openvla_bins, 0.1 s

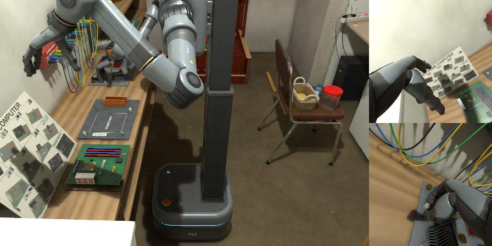R -446 -243 1750, 0 79 61, -95 -19 24, 13, tips 17 26 123, 25 66 125, 6 44 75, -13 40 66. L -368 -158 882, 0 80 60, 100 0 -1, 96, tips 17 13 122, 29 -106 123, 6 -107 125, -18 -107 121. Base. Camera 872, 0 -80 -60

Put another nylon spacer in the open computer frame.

128 128 128 128 128 128 13 128 129 128 128 127 128 128 128 128 128 128 128 128 128 128 128 128 128 255 128 128 128 128 128 128 128 128 128 128 128 128 128 128 128
